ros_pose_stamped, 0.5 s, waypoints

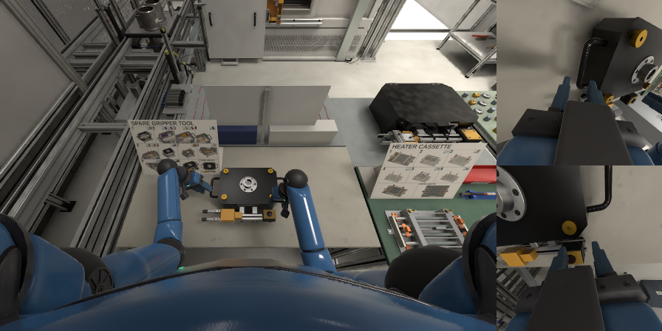R 390 -124 125, 0 15 -99, 0 -99 -15, 48. L 475 200 91, 0 -50 -87, 0 -87 50, 35. Base. Head 0 58. Camera 98 1 907, 53 0 -85, 0 -100 0
right_pose: {position: {x: 0.3902, y: -0.1243, z: 0.1252}, orientation: {x: -0.997, y: 0.000, z: 0.002, w: 0.078}}
right_gripper: {position: 0.0475}
left_pose: {position: {x: 0.4751, y: 0.2000, z: 0.0906}, orientation: {x: 0.966, y: 0.001, z: 0.000, w: 0.257}}
left_gripper: {position: 0.0345}
base: {forward: 0.0000, left: 0.0000, turn_left: 0.000}
head: {pan: -0.002, tilt: 1.012}

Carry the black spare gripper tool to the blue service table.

right_pose: {position: {x: 0.4686, y: -0.1931, z: 0.1073}, orientation: {x: -0.969, y: -0.002, z: -0.001, w: 0.245}}
right_gripper: {position: 0.0342}
left_pose: {position: {x: 0.4755, y: 0.1993, z: 0.0903}, orientation: {x: 0.966, y: 0.001, z: -0.001, w: 0.257}}
left_gripper: {position: 0.0353}
base: {forward: 0.0001, left: 0.0001, turn_left: 0.000}
head: {pan: 0.000, tilt: 1.013}
